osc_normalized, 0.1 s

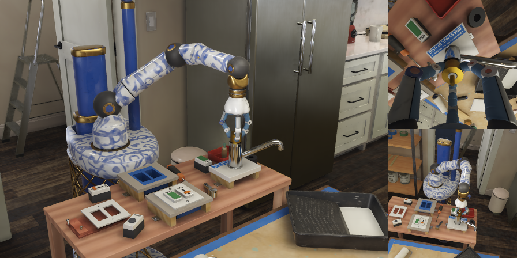R 461 347 172, -1 0 -100, 84 55 -1, 33, tips 0 -24 146, 22 12 146, -21 13 146. Base. Camera 1725 -484 787, -83 43 -36, 46 89 -1

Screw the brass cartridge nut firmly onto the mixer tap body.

[0.000, 0.000, 0.000, -0.001, 0.006, -0.330, 0.74, 0.000, 0.000, 0.000, 0.000, 0.000, 0.000, 0.000, 0.000, 0.000, 0.000, 0.000, 0.000]
